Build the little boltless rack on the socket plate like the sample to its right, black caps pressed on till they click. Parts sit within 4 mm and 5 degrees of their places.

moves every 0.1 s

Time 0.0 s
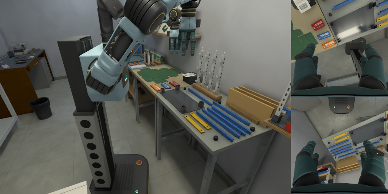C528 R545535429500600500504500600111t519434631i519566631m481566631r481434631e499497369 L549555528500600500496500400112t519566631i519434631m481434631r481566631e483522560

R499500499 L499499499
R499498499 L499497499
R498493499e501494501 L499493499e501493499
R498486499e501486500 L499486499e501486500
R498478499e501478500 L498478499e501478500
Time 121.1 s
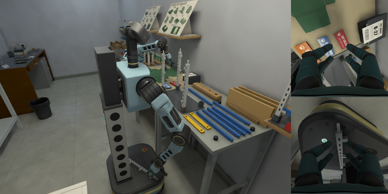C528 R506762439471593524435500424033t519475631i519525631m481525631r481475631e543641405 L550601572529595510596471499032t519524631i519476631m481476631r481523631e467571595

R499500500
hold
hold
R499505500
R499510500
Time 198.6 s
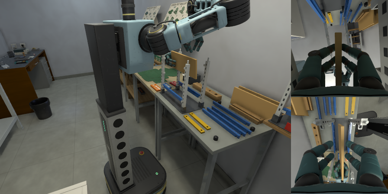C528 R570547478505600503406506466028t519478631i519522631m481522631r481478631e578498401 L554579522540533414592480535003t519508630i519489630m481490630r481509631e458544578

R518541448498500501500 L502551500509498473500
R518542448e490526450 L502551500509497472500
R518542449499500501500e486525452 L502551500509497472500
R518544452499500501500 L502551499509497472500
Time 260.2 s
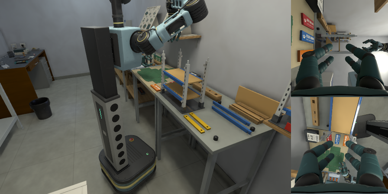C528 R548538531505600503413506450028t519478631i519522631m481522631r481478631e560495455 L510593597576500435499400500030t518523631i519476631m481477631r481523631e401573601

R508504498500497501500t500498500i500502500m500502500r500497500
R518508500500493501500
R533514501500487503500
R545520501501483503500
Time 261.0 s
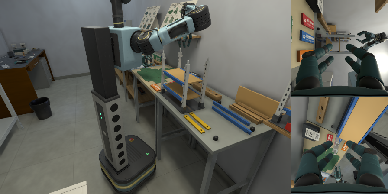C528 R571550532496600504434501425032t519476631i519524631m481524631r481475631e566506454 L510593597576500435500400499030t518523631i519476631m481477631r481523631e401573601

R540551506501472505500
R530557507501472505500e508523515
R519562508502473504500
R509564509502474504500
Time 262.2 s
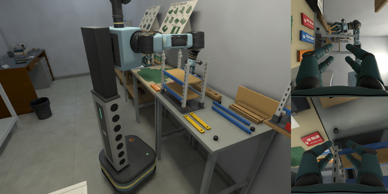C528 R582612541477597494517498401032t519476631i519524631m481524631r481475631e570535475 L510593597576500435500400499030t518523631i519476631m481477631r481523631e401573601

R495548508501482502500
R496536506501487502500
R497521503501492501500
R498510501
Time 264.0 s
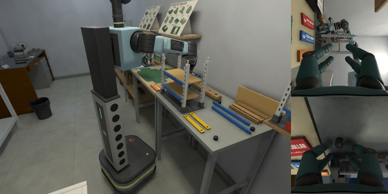C528 R577637543476597491535500406032t519476631i519524631m481524631r481475631e565548484 L510593597576500435499400499030t518523631i519476631m481477631r481523631e401573601

hold
hold
Rt500511500i500489500m500489500r500511500
Rt500503500i500495499m500495499r500504500
Rt500503500i500496500m500496500r500503500
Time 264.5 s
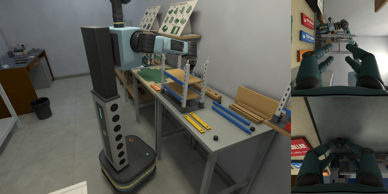C528 R577637543476597491535500406021t519481631i519518631m481518631r481481631e565548484 L510593597576500435499400499030t518523631i519476631m481477631r481523631e401573601

Rt500505500i500495500m500495500r500505500
Rt500505500m500496500r500505500
Rt500505500m500496500
Rt500502499r500501499
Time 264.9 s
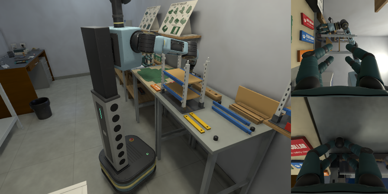C528 R577637543476597491535500406018t519483632i519517632m481515631r481484631e565548484 L510593597576500435499400499030t518523631i519476631m481477631r481523631e401573601

Rt500505498i500491497m500494498r500506498
Rt500509496i500485494m500489495r500511496
Rt500510496i500483493m500488495r500512495
R501495499t500511496i500483493m500490496r500510496
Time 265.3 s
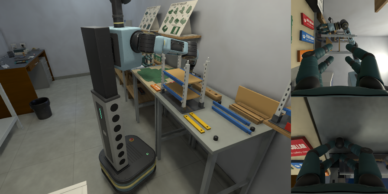C528 R577637543476597491535500406015t519484631i519516631m481506627r481493628e565548484 L510593597576500435499400499030t518523631i519476631m481477631r481523631e401573601

R503486500r500505498
R505473501m500495498
R506461501
R506450501
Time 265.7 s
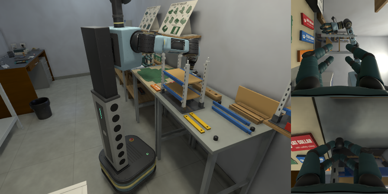C528 R579630543476597491535500406015t519484631i519516631m481505627r481493628e566545483 L510593597576500435499400499030t518523631i519476631m481477631r481523631e401573601

R504441500
R501435499
R499432499
R499431498e503468492
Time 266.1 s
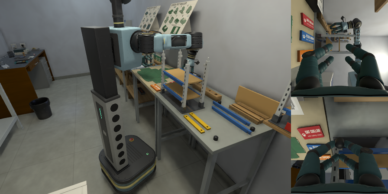C528 R580606543476597491535500406015t519485631i519516631m481505627r481493628e569535478 L510593597576500435499400499030t518523631i519476631m481477631r481523631e401573601

R499430499e500466494
R499430499
R499431499
R499430498
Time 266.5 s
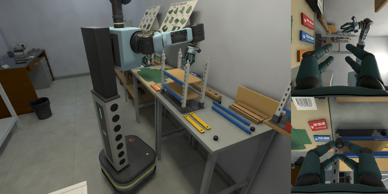C528 R580583544476597491535500406015t519485631i519516631m481505627r481493628e569524476 L510593597576500435500400500030t518523631i519476631m481477631r481523631e401573601

R499430498
R500430498
R499431499
R499432499
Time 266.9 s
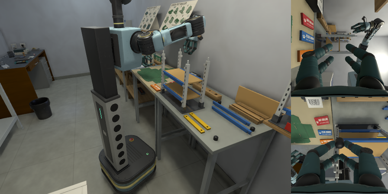C528 R580563543476597491535500406015t519485631i519516631m481505627r481493628e567515476 L510593597576500435499400499030t518523631i519476631m481477631r481523631e401573601

R499435499
R499443499
R498455499e489479512
R499469499e491484510
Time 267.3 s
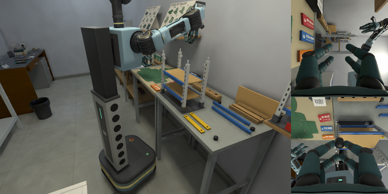C528 R580542543476597491535500406015t519485631i519516631m481505627r481493628e564508479 L510593597576500435499400499030t518523631i519476631m481477631r481523631e401573601

Re494489506
hold
hold
hold
R499499498
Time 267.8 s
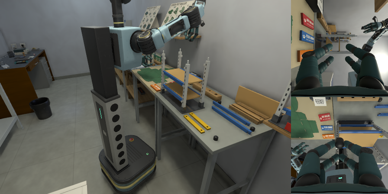C528 R580539543476597491535500406015t519485631i519516631m481505627r481493628e562505481 L510593597576500435499400499030t518523631i519476631m481477631r481523631e401573601

B500499500
B498492496
B496479488
B493465480
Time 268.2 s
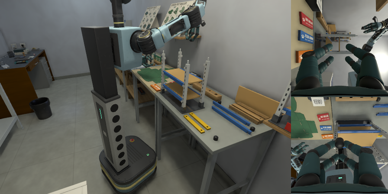C528 R581539539476597490534499406015t519485631i519516631m481505627r481493628e564505475 L513594594575499434499400500030t518523631i519476631m481477631r481523631e405573598

B490454474
B488446470
B487443469
B488446470
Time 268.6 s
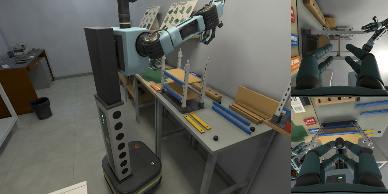C528 R597539504475597494525500403015t519485631i519516631m481505627r481493628e573505444 L533593565569500428500400499030t518523631i519476631m481477631r481523631e424573581

B489453473
B491462478
B494475485
B498489493
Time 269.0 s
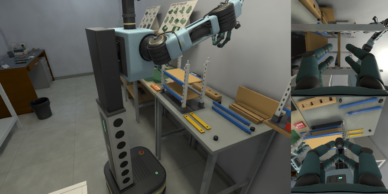C528 R605539478474597496519501402015t519485631i519516631m481505627r481493628e577505421 L545593543564500423500400499030t518523631i519476631m481477631r481523631e438573567

hold
Rt500509497i500483493
hold
hold
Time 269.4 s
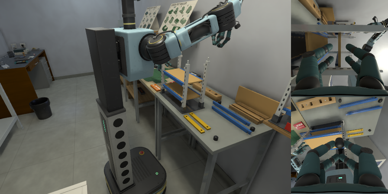C528 R605539480475597495518500402015t519484631i519516631m481505627r481493628e577505420 L545593545564500423499400500030t518523631i519476631m481477631r481523631e439573567

hold
hold
hold
hold
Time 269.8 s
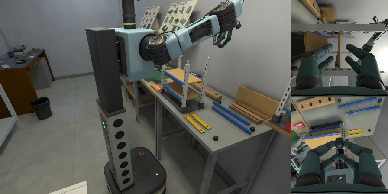C528 R605539479474597495518500402015t519484631i519516631m481505627r481493628e577505420 L545593544564500423499400499030t518523631i519476631m481477631r481523631e439573567

hold
hold
hold
R501508495
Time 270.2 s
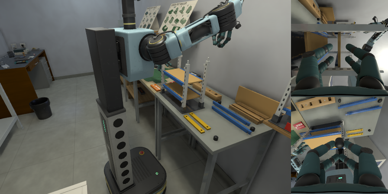C528 R605539479475597495518500402015t519484631i519516631m481505627r481493628e577505420 L545593544564500423499400500030t518523631i519476631m481477631r481523631e439573567

R503519491500499500500
R506534486500498500500
R508545481500498500500
R510554477500497500500
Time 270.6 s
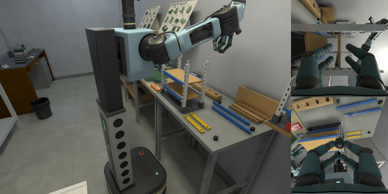C528 R607548476475597495520500402015t519484631i519516631m481505627r481493628e579509415 L545593544564500423499400500030t518523631i519476631m481477631r481523631e439573567

R510559475500497500500
R511561475501497500500
R510561475501497500500
R509562475500497500500e504523484
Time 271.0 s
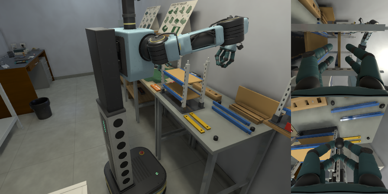C528 R610569468474596494523500403015t519484631i519516631m481505627r481493628e581517407 L545593544564500423499400499030t518523631i519476631m481477631r481523631e439573567

R507562475500497499500e503521485
R501561476500497499500
R494560478500497499500
R486559479500497500500
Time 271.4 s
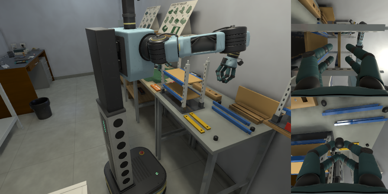C528 R612590460475597493527500404015t519484631i519516631m481505627r481493628e582524402 L545593544564500423499400499030t518523631i519476631m481477631r481523631e439572567

R478556482501497500500
R470553484501497500500
R465549486501497500500
R461545488500497500500
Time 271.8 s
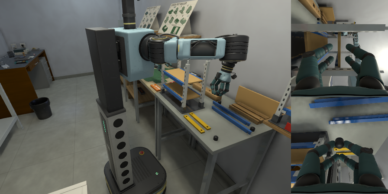C528 R605606455475597492530500405015t519484631i519516631m481505627r481493628e581531395 L545593544564500423499400499030t518523631i519476631m481477631r481523631e439572567

R458543490500497500500e497512489
R456541491500497500500e497509490
R457540491500497500500
R466537493
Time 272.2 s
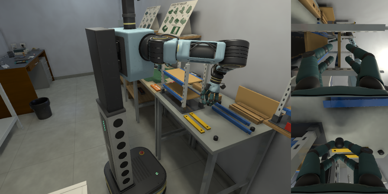C528 R589623451476597491534500406015t519484631i519516631m481505627r481493628e580535392 L545593544564500423499400500030t518523631i519476631m481477631r481523631e439573567

R476533495
R487527497
R494523498
R498519499501500500500
